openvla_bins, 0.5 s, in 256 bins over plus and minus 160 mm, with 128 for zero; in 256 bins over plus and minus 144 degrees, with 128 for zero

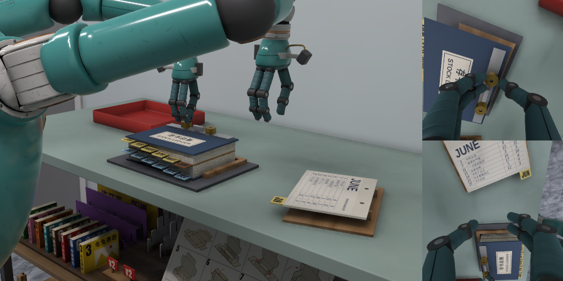R 126 -62 1078, -1 96 27, -64 20 -74, 50, tips 0 -34 146, 12 33 147, -12 33 147. L -62 -64 1299, -1 96 28, 42 -25 87, 19, tips 0 19 145, 12 -18 146, -12 -17 147. Base. Camera 406, 1 -96 -28

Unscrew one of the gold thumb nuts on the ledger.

128 128 128 128 128 128 101 128 128 128 128 128 128 128 128 128 129 128 127 127 179 143 39 128 128 128 128 128 128 128 128 128 128 128 128
